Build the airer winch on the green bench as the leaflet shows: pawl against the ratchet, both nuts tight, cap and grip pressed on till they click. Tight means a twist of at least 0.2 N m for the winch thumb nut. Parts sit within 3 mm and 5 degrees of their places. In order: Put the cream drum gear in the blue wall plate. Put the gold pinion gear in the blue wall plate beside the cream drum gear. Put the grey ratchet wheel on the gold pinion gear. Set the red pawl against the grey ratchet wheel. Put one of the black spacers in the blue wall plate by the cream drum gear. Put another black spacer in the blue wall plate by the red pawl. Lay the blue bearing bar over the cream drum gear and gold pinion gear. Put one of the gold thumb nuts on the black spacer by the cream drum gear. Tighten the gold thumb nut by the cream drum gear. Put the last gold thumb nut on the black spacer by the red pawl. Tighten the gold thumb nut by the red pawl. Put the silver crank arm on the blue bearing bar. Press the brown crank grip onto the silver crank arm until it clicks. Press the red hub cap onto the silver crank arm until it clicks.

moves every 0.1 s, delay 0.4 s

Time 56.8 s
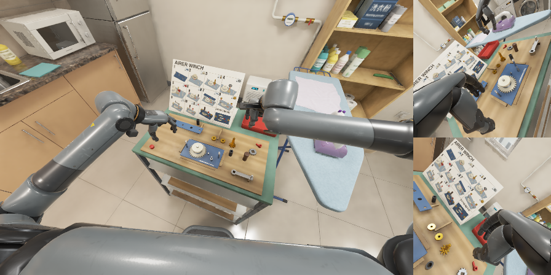C553 R543605354500600500508500600028t517525624i526569625m506569625r487540566e616550277 L451611343500600501423501436062t517493624i527414625m506414625r487460567e385591257

R497514500 L467485498
R500505500 L476489499
L487494500
L495498500
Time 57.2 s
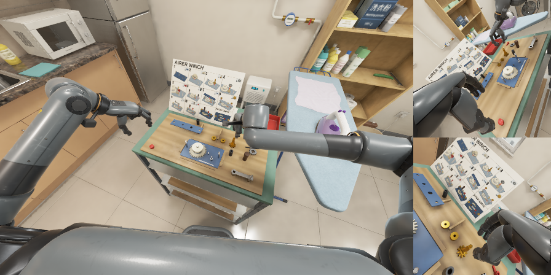C553 R534624355500600500507500600028t517525624i526569625m506569625r487540566e610562284 L429600342499600501424500435062t517493624i527414625m506414625r487460567e381586250

hold
hold
R501502500
R501505500501500500500e499499501
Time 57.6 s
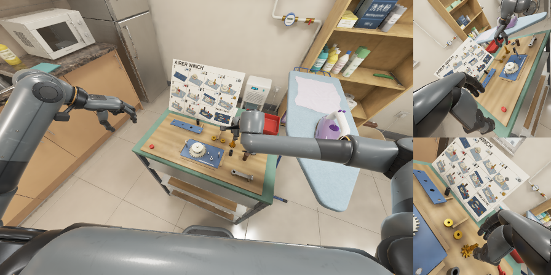C552 R533627355500600500507500600028t517525624i526569625m506569625r487540566e609564284 L418595341499600500424500435062t517493624i527414625m506414625r487460567e380585249

R501512500
R500517501
R500520500
R500518500
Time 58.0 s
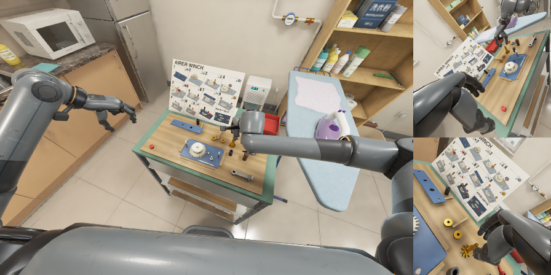C552 R533628355500600500507500600028t517525624i526569625m506569625r487540566e609565284 L418595341499600500424499435062t517493624i527414625m506414625r487460567e380585249

R500515500
R500511499
R500507499
R500505500
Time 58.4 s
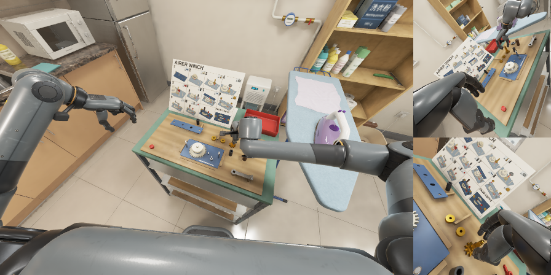C553 R533635355500600501507499600028t517525624i526569625m506569625r487540566e608567284 L418595341499600500424499435062t517493624i527414625m506414625r487460567e380585249

hold
R500501500
hold
hold
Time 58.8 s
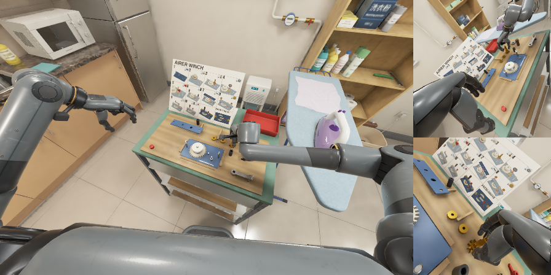C552 R533639355500600501507499600028t517525624i526569625m506569625r487540566e607570284 L418595341499600500424499435062t517493624i527414625m506414625r487460567e380585249

Rt500506500i499494500m500495500
hold
Rt500506500i499494500m500495500
Rt500505500i499494500m500495500
Rt500505500i499494500m500495500
Rt499500500i499494500m500495500
